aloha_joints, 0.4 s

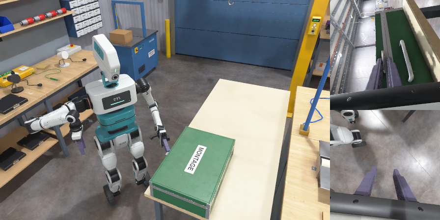R joints 91 76 -69 127 -76 107 -17, 330 -320 267, 0 0 -100, 94 -34 0, 45. L joints -23 22 -10 114 -142 -5 -112, 488 198 110, 96 -27 1, 1 -1 -100, 14. Torso joints 397. Base. Camera 1574 -398 1319, -72 39 -57, 50 86 -4
[-0.402, 0.388, -0.183, 1.982, -2.479, -0.088, -1.950, 0.11, 1.592, 1.322, -1.201, 2.213, -1.327, 1.874, -0.293, 0.35, 0.397, 0.000, 0.000, 0.000]

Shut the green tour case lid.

[-0.399, 0.392, -0.190, 1.969, -2.479, -0.096, -1.949, 0.10, 1.592, 1.320, -1.202, 2.211, -1.327, 1.875, -0.293, 0.35, 0.397, 0.000, 0.000, 0.000]
